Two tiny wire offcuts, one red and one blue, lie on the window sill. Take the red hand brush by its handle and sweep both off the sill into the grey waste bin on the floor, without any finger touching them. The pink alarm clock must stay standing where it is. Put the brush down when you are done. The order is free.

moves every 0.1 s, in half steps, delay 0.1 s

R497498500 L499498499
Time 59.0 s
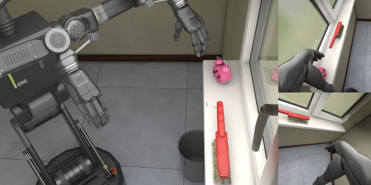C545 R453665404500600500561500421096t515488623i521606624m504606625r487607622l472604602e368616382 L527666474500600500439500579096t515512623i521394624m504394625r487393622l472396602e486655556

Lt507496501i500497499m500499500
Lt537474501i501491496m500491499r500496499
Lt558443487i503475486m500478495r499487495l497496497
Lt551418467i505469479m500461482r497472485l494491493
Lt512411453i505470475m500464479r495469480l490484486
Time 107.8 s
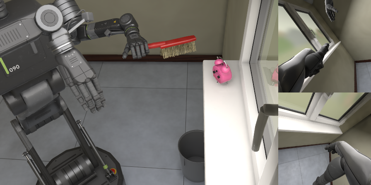C545 R452648404500600500561500421096t515488623i521606624m504606625r487607622l472604602e370605381 L479704499516572433481569570000t565405580i522457566m505461564r488461565l472459569e397703563

L500494449503498497500
L501492414504498496500
L501494391504496496500e537506506
L500494376e554508506
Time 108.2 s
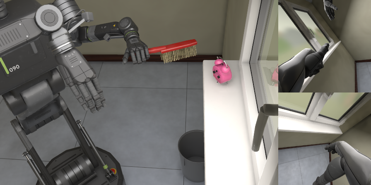C545 R452648404500600500561500421096t515488623i521606624m504606625r487607622l472604602e370605381 L480704487517573434481568570000t565405580i522457566m505461564r488461565l472458569e399704562

L500494370503496497500e566520490
L506492367501494496500e568550446
L513492360501490496500e571568410
L526494359501488496500e565574378
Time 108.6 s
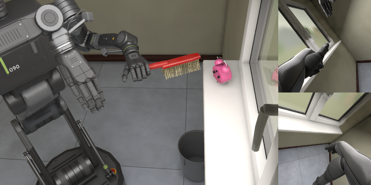C545 R452648404500600500561500421096t515488623i521606624m504606625r487607622l472604602e370605381 L481703461519573435479568570000t565405580i522457566m505461564r488461565l472459569e412709559

L535496357503486497500e558568354
L545498356503482497500e545556333
L555498352503478497500e534540322
L568500356501476496500e528520325
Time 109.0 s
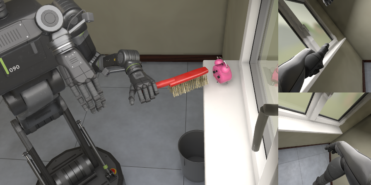C545 R453648404500600500561500421096t515488623i521606624m504606625r487607622l472604602e370605381 L489703433526574438472568568000t565405580i522457566m505461564r488461565l472459569e423723531

L579504367501476496500e526500339
L591510393503476497500e528488364
L599512415503476497500e533480388
L603514434501474496500e537474407
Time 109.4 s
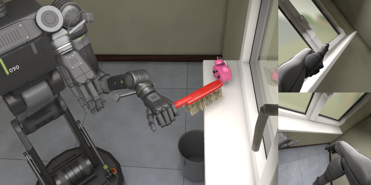C545 R453648404500600500561500421096t515488623i521606624m504606625r487607622l472604602e370605381 L506705408536574443461567563000t565405580i522457566m505461564r488461565l472459569e429724499

L600516448501476496500e527470408
L578518465503482497500e507470417
L547518476503488497500e494476432
L518520487504494499500e492486466
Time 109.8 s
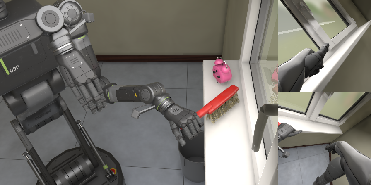C545 R453648404500600500561500421096t515488623i521606624m504606625r487607622l472604602e370605381 L525709399543574448453568557000t565405580i522457566m505461564r488461565l472458569e435719481

L504520496e499498493
L499514501e501502504
Le501502504
Ll500500498
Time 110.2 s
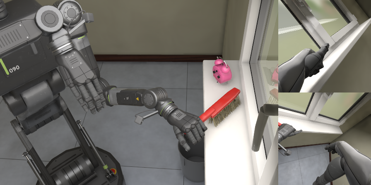C545 R453648404500600500561500421096t515488623i521606624m504606625r487607622l472604602e370605381 L527712398544574450453567557000t565405580i522457566m505461564r488461565l472458569e434718478

hold
hold
L497500500501500501500i500499501m500498501r500499500l500499502
Li500493519m500492522r500492519l499492509
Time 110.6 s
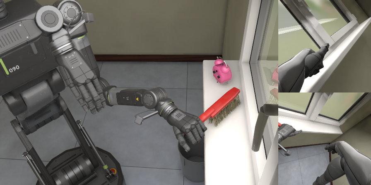C545 R453648404500600500561500421096t515488623i521606624m504606625r487607622l472604602e370605381 L527713398545574450453567557000t565405580i522457566m505461564r488461565l472458569e434718478

L499498501i501473535m500471540r499471537l498481519
Li501465534m500457542r498463536l497480517
Lm500463525l497480512
Lm500482508r499484506l499489505
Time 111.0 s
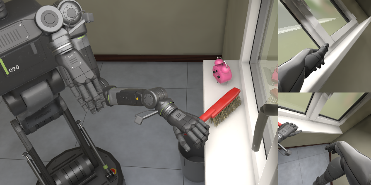C545 R452648404500600500561500421096t515488623i521606624m504606625r487607622l472604602e370605381 L527713398544575451452566558000t565405580i523429602m505429608r487432603l469440588e434717477

Lt500499500i500494501m500493501r500494501l499494502
L499498501497500500500
Lt499499499
Lt500500499
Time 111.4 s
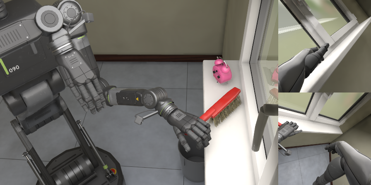C545 R453648404500600500561500421096t515488623i521606624m504606625r487607622l472604602e370605381 L527713398544575450452567557000t565405580i523420605m505417611r487422605l468432591e434717477

L497494500t498499499
L496486496499502499500t499500500
L494476494497502497500
L494470494496502496500t501500500e510498501
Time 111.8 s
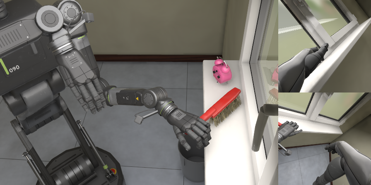C545 R453648404500600500561500421096t515488623i521606624m504606625r487607622l472604602e370605381 L527711397544574450452567557000t564404579i523419605m505416611r487422605l468431591e434717477

L494456494494502494500e517500508
L494438494493504493500e533498516
L492426497494506494500e537496514
L493420507496508496500e537492509
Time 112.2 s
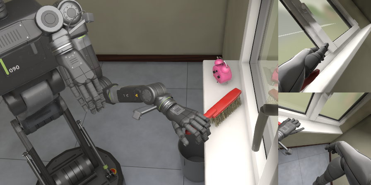C545 R453648404500600500561500421096t515488623i521606624m504606625r487607622l472604602e370605381 L526702396546571446456571555000t565404579i523419605m505416611r487422605l468431591e437717479

L493430533504508501500e537494511
L491440568514512508500e555494535
L491452596524512516500e572490552
L493454609528514520500e579480554
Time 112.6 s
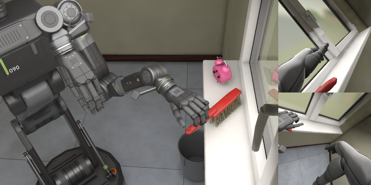C545 R453648404500600500561500421096t515488623i521606624m504606625r487607622l472604602e370605381 L524688407538577449458564564000t565404579i523419605m505416611r487422605l468431591e450716485

L493454612530512521500e574472534
L493456609530514518500e572466527
L490456609531514520500
L489456607531514520500
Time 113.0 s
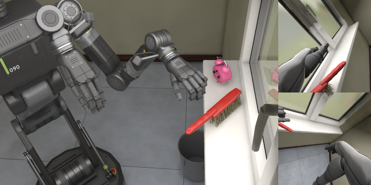C545 R453648404500600500561500421096t515488623i521606624m504606625r487607622l472604602e370605381 L523681430523590463457544579000t565404579i523419605m505416611r487422605l468431591e464709492

L490454609531514520500e583442552
L491456607530514521500e578438555
L494456607528512520500e574434565
L493458603528512520500e565430585
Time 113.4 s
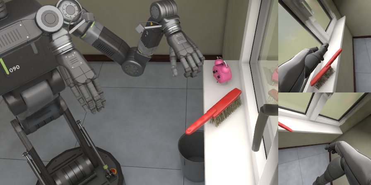C545 R453648404500600500561500421096t515488623i521606624m504606625r487607622l472604602e370605381 L521673449510597478460524589000t565404579i523419605m505416611r487422605l468431591e476701500

L491464588525510517500e554430602
L493470569520508514500e537438596
L493482541511506508500e518460564
L496490518
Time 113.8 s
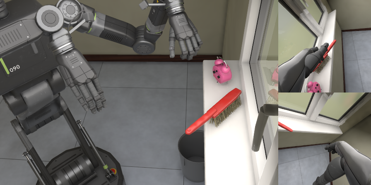C545 R453648404500600500561500421096t515488623i521606624m504606625r487607622l472604602e369605381 L520667466499600494465506593000t565404579i523419605m505416611r487422605l468431591e487688518

hold
hold
hold
hold
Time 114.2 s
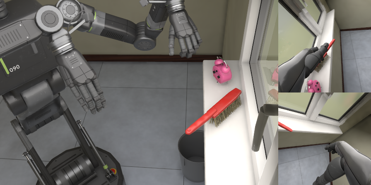C545 R453648404500600500561500421096t515488623i521606624m504606625r487607622l472604602e369605381 L519667467498600495465504594000t565404579i523419605m505416611r487422605l468431591e488685522

hold
L496496501
hold
hold
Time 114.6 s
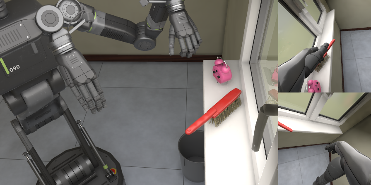C545 R453648404500600500561500421096t515488623i521606624m504606625r487607622l472604602e369605381 L519667468498600494465504594000t565404579i523419605m505416611r487422605l468431591e488685522

hold
hold
hold
hold
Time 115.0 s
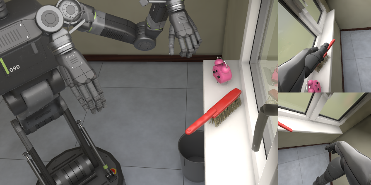C545 R453648404500600500561500421096t515488623i521606624m504606625r487607622l472604602e369605381 L519667468498600494465504594000t565404579i523419605m505416611r487422605l468431591e488685522

hold
hold
hold
hold
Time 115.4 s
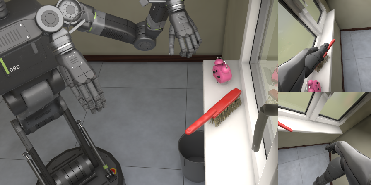C545 R453648404500600500561500421096t515488623i521606624m504606625r487607622l472604602e369605381 L519667468498600494465505594000t565404579i523419605m505416611r487422605l468431591e488685522

done
